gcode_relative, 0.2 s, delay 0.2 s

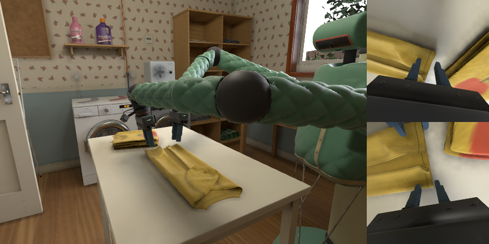R 737 -112 48, 13 15 -98, 40 -91 -9, 35. L 851 -61 48, -16 2 -99, 41 -91 -9, 35. Camera 767 789 343, -7 -97 -24, -100 7 -2

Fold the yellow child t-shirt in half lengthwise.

T1 G91 G1 X-0.1 Y1.0 Z-5.8 A-0.3 B0.7 C0.0 S35.0
T2 G91 G1 X0.4 Y1.0 Z-5.6 A0.1 B-0.6 C-0.2 S34.5
